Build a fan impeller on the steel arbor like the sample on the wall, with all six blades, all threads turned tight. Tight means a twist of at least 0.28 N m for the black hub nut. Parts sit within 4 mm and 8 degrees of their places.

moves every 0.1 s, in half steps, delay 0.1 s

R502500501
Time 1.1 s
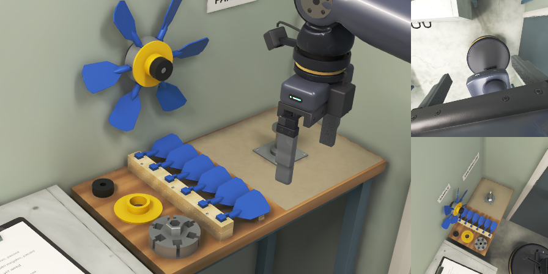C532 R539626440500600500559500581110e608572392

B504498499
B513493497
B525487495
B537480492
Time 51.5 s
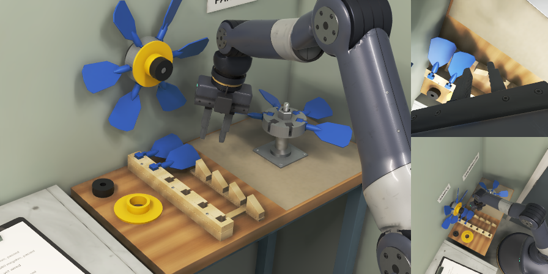C532 R510690557482598503598518489030e559594491

R422518464503596512500
R429518469504586511500
R448522479505558509500
R470524489502530505500
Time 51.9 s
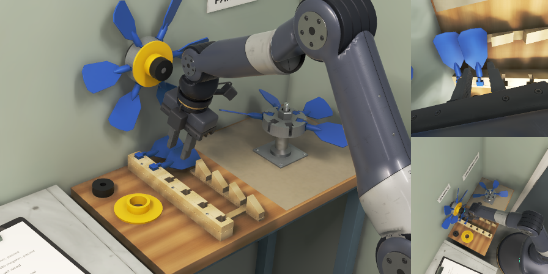C532 R493694550481596519569527432030e552593484

R486516496501514503500
hold
hold
hold
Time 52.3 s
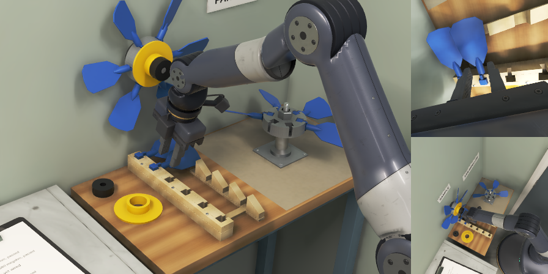C532 R490697549481596521561528426030e549595483

R498512499
R492526499
R489532500
R489526500
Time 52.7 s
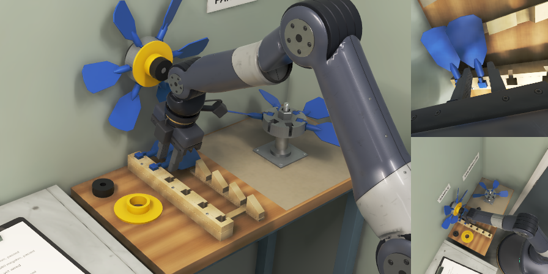C532 R489700549481596521561528426030e547596484

R494514499
hold
hold
R503498499500500500470
hold
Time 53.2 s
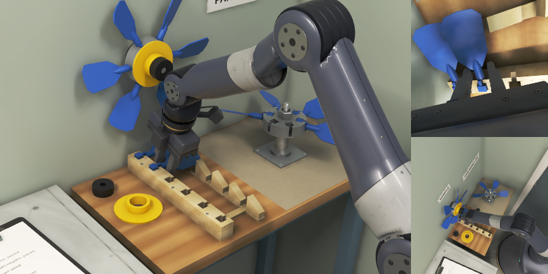C532 R487704549481596521561528426030e545598486

hold
hold
hold
hold
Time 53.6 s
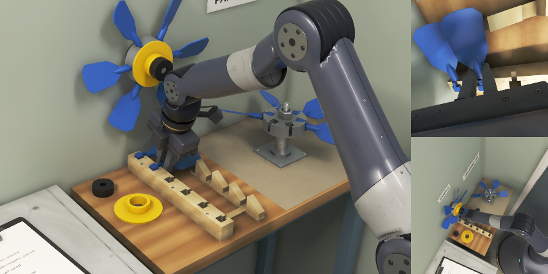C532 R487704549481596521561528426013e545598486

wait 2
R503482499
R504466500500498500500
R513456501500482500500
R524458506500462500500
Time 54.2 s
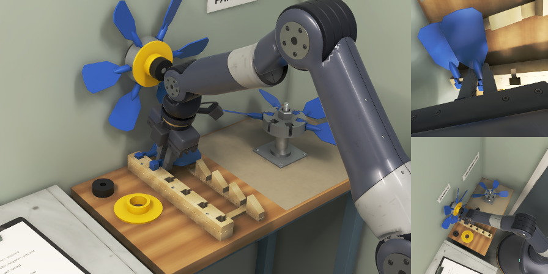C532 R487701549481596521562528427013e546597485

R533468510500438500500
R545478513500418500500
R551482514500408500500
R553482513500406500500
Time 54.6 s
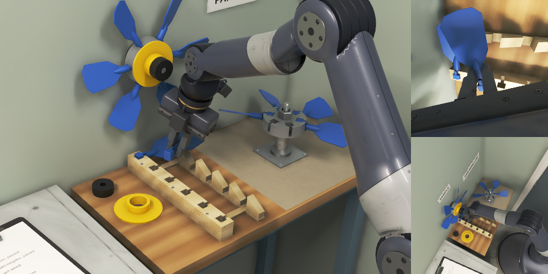C532 R494694551474596511587528460013e553594486

R553484513500406500500
R554484515502404501500
R554486515502404501500
R557484514501404498500
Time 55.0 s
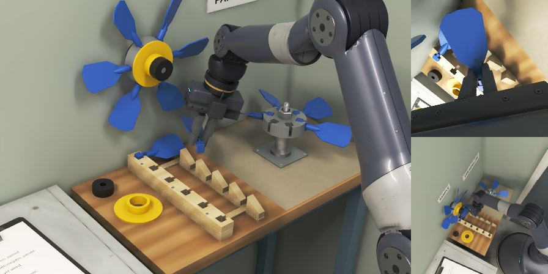C532 R506690554472596492592529527013e559596492

R560482518501404498500
R561480520500404500500
R561480520500404500500
R560478522501404498500
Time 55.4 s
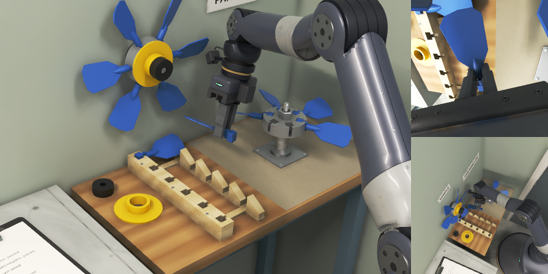C532 R518687558484596476551529581013e561601499

R561476525501406498500
R562478527500404500500
R561480529502404501500
R558486528500408500500
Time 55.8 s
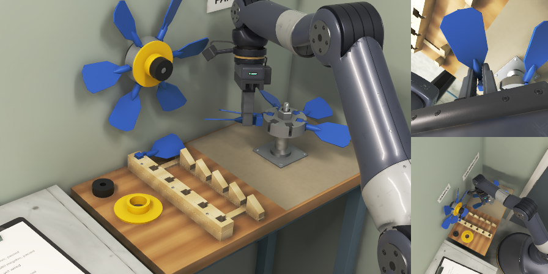C532 R530683562502596472493528596013e562605504

R544502519500432500500
R526518511501462498500
R511516505503482499500
hold
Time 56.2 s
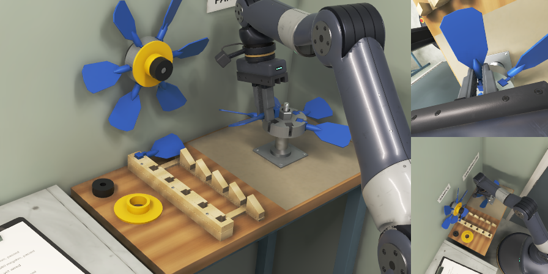C532 R541683568517596478440528575013e562606504

R501498498
hold
hold
R502506496
R502516495
